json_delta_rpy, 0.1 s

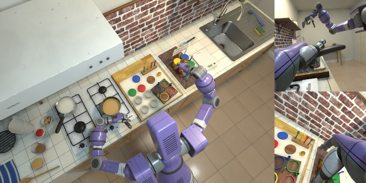R 479 -397 329, 7 -1 -100, 99 -8 7, 96, tips 15 -12 123, 24 101 126, 6 107 125, -10 40 66. L 412 96 83, -49 -55 -67, -17 82 -54, 0, tips 65 -96 80, 22 -44 69, 5 -42 64, -12 -49 67. Base. Camera 114 193 1411, 34 -20 -92, -51 -86 1

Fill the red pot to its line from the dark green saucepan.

{}
